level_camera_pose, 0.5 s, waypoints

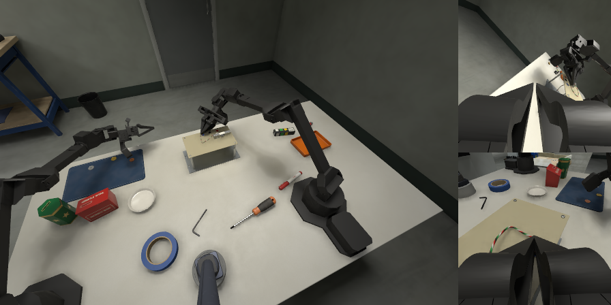R -120 548 579, -51 55 -67, -81 -3 59, 0. L -359 552 607, 85 24 46, 50 -65 -58, 3. Camera 664, 0 77 64, 100 0 0
R470637395449555433419497559000 L410638402585524546550435442003

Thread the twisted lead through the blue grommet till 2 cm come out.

hold
